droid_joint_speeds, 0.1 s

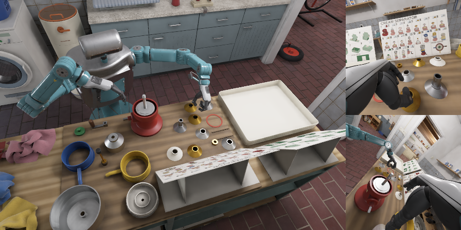R joints 140 39 -63 90 105 -86 13, 558 -121 1095, 11 13 -99, 64 75 17, 96, tips 15 -12 123, 21 106 124, 4 106 125. L joints 116 53 -71 74 97 -65 30, 724 285 905, -1 -51 -86, -100 1 0, 11, tips 17 -28 106, 18 -64 108, 6 -44 74. Torso joints 60. Base. Camera 1196 -289 1767, -47 40 -79, 60 80 4

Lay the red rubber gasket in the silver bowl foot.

[0.00, 0.00, 0.00, 0.00, 0.00, 0.00, 0.00, 0.00, 0.000, 0.000, 0.000, 0.000, 0.000, 0.000, 0.000, 0.000, 0.000, -0.44, 0.13, 0.17, -0.40, 0.21, 0.42, -0.20, 0.91, 0.005, -0.008, -0.014, 0.006, 0.024, -0.015, 0.000, 0.007, -0.009, 0.000, 0.000, 0.000, 0.00]
